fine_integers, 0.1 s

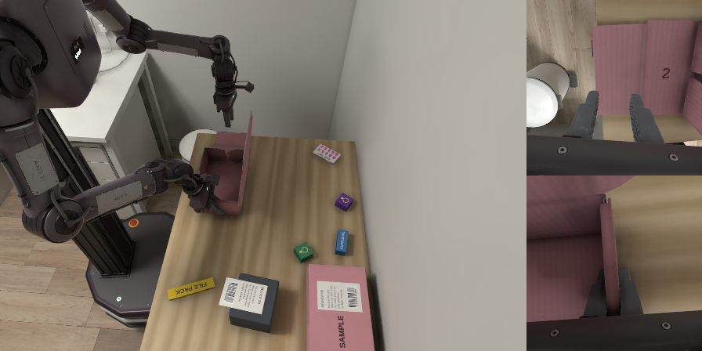R 403 -113 27, 50 -7 -86, -15 -99 -1, 9. L 434 242 86, 3 -11 -99, -23 -97 10, 33. Base. Camera 505 -767 1014, 3 62 -78, 100 -5 0
40321,-11286,2710,29941,-2278,8113,906,43354,24157,8563,30127,-3512,620,3346,0,0,0

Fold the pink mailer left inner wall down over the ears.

40182,-11591,1280,29924,-2104,7949,523,43562,25583,6400,30067,-3631,-392,3346,-3,-5,3
